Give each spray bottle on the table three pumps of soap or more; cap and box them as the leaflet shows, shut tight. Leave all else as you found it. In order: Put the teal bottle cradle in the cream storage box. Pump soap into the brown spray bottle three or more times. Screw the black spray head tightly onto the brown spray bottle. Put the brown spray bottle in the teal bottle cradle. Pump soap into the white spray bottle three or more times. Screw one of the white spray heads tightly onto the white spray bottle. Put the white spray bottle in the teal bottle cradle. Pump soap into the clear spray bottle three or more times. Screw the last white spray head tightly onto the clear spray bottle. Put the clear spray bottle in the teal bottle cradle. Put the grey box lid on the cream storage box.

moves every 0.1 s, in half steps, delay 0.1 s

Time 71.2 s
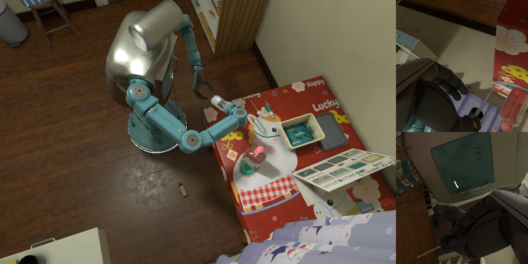C567 R530799421492578562421457544005t516536625i522556626m504555625e498761346 L522807436574500432561456566042t515482624i521425625m504425625e484798553

B492483518
hold
hold
hold
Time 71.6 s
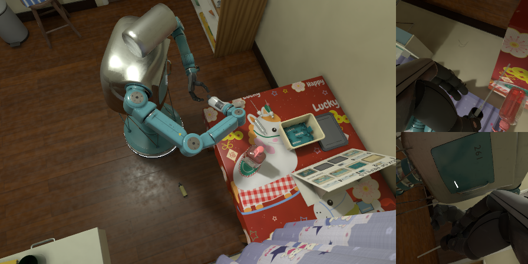C567 R527799420488578561419457539005t516536625i522556626m504555625e499761343 L518807434578500437557456570042t515482624i521425625m504425625e473798548

hold
Rt501513496i498488496
hold
hold
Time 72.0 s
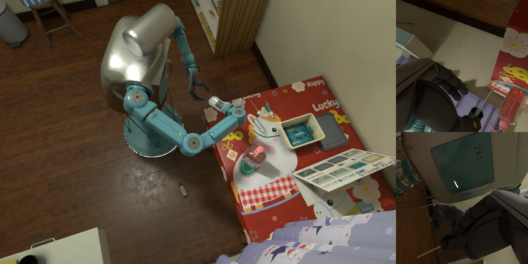C567 R527799420488578561419457539005t516536625i522556626m504555625e499761343 L518808435577500437557456570042t515482624i521425625m504425625e474798549

R466522477496498501500 L490536521510504508500
R433546455492498502500 L483570543522508518500
R419562446490498502500 L478586552527510521500
R420566450490498500500t502514495i499487495m500495498e446510448 L476586552527510521500
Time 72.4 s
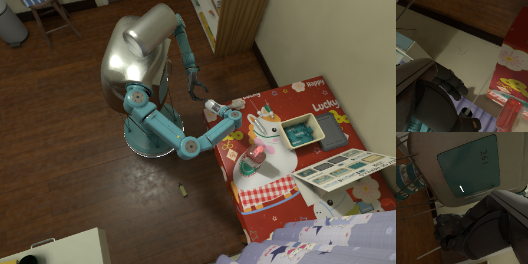C567 R520804415487580559419458540005t516536625i521556627m504555625e495763338 L516815439575510435561455565042t515482624i521425625m504425625e475794553

R423572457488498501500t502515494i499486494m500495497e452508457 L477586554527510521500
R426576463485498499500t502517494i498485494m500494497 L477584554529508520500
R432584470483500498500t502518494i498485494 L477584554529508520500
R436590477481502496500t502516494i498487494 L475582555530508518500
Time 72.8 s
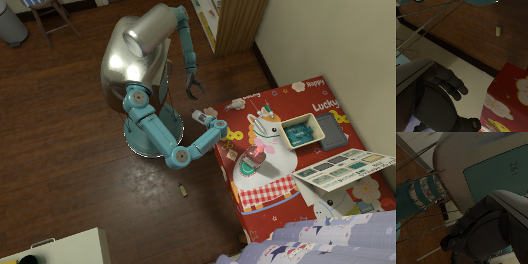C567 R504819406487585551418462543004t516536624i522555626m504555625e484765329 L511834450568533435572453551042t515482624i521425625m504425625e480786559

R442596486478504494500t502514495i499488495m501495498e474518491 L475582556530508518500e509488504
R449600491478506492500t502516494i498486494m501494497e481520498 L475580556531508520500e506496501
R456602495478508491500t502517494i498485494e487524505 L476580558531506520500e507500496
R461606498475508489500 L474580559530506518500
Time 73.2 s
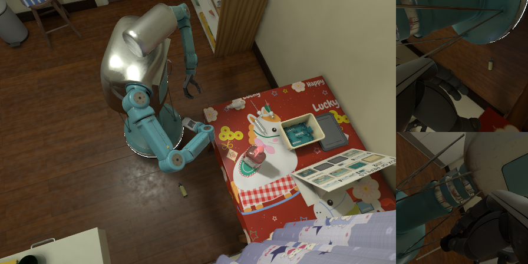C567 R492840402492592539418472550004t516536624i522555626m504555625e478770327 L505852462558556441581454537042t515482624i521425625m504425625e483783560

R465606499475510487500 L474578559530504516500
R467608499474514485500 L474576561530504516500
R469608497472516484500e496534521 L475576563532504516500
R470608494470516482500 L475576563532502516500
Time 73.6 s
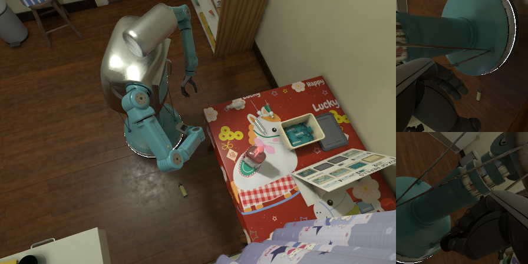C567 R485863401502598521421489560003t516536624i523555626m504555625e475777330 L500869475549574453587458524042t515482624i521425625m504425625e484784559

R470608486470518482500 L475574563530500516500
R467606480471518482500 L474574567530500516500
R465604473471520482500 L474572567530500514500
R466600464471520482500 L474572567530500514500
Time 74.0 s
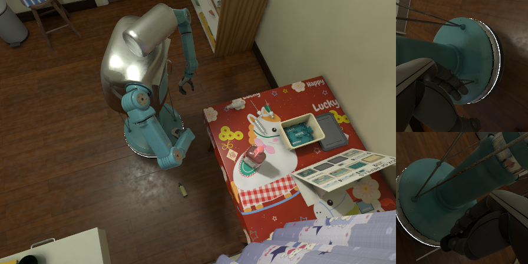C567 R479886397516599499429512569003t516536624i523555626m504555625e474786336 L494886490539587470592464515042t515482624i521425625m504425625e484788555

R464596455471520482500 L476572569530500514500
R460592449471522482500 L476572571528498515500
R459588443471522482500 L476570571528496515500
R457584436471522482500 L477564566525496513500
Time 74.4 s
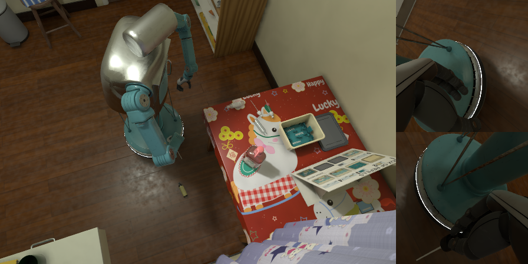C567 R471907388526593476443535574003t516536624i523555626m504555625e464797342 L488902505530595490595471508042t515482624i521425625m504425625e484793550

R456580430474520483500 L485540542516498507500
R459570431476520485500 L493514516
R472542455486512491500
R488516482
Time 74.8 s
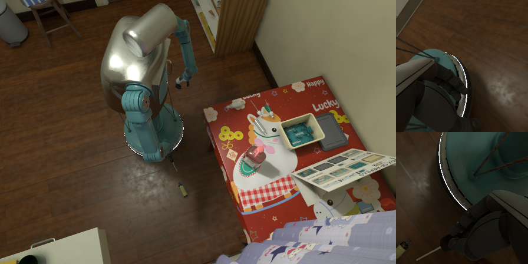C567 R462923373531584455459555573003t516536624i523555626m504555625e450805349 L485910515524597501597476507042t515482624i521425625m504425625e483797545

R502502498t502515495i497487495
Rt501512496i497489496m501495498
hold
hold
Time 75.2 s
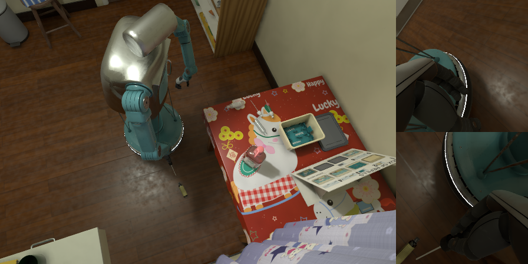C567 R461925371531582452461557573004t516536624i521556626m504555625e448806350 L485910515524597501597476507042t515482624i521425625m504425625e483797545

Rm500495497
L502502502
hold
L502500500
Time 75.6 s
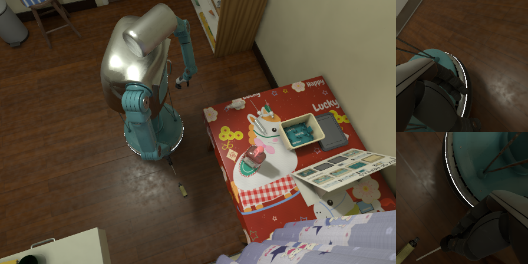C567 R461925371531582452461557573005t516535624i520555626m504555625e448806350 L485910515524597501597476507042t515482624i521425625m504425625e483797545

hold
hold
hold
R500502500 L498504500
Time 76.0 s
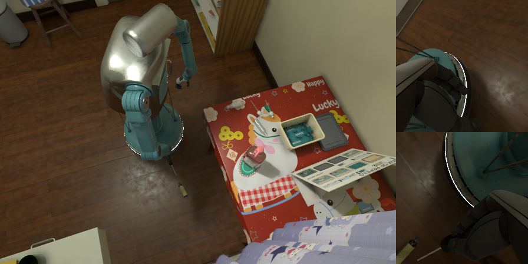C567 R461925371531582452461557573005t516535624i520555626m504555625e448806350 L485910515524597501597476507042t515482624i521425625m504425625e483797545

R498512500e496512501 L498512500e498512500
R496524501e495526497 L498522500500500502500e498526502
R496534501e497538495 L498534500e499538504
R498542500e498544498 L498544500e500544502
